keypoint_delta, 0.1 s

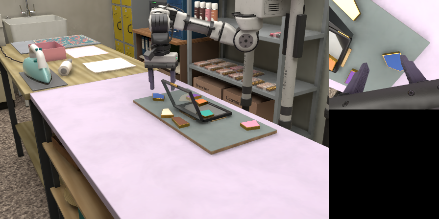R -20 400 1233, 1 100 -1, -97 1 26, 66. Camera 468, -1 37 93, 100 3 0

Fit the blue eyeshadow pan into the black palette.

R485513518501500514496499491
